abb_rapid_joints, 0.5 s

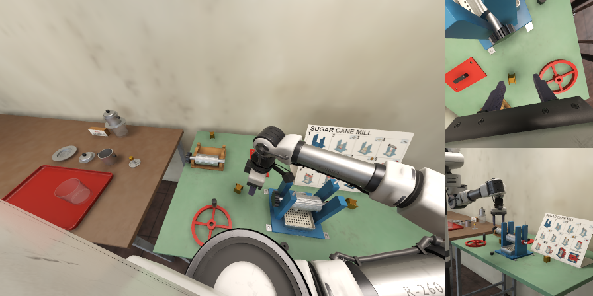R joints 72 106 -87 141 -78 78 -17, 542 2 177, 0 2 -100, -100 8 0, 58. Torso joints 680. Base. Camera 245 25 671, 64 22 -73, 32 -95 0
MoveAbsJ [72.4,106.0,-87.4,141.4,-77.5,78.1,-17.5], vmax, fine, tool0;
g_MoveTo 58.4;
Set_torso [679.9];
Set_base [0.0,0.0,0.0];

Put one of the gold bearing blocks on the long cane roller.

MoveAbsJ [54.4,102.1,-101.3,132.5,-88.9,73.5,-2.7], vmax, fine, tool0;
Set_base [0.1,-0.1,0.0];
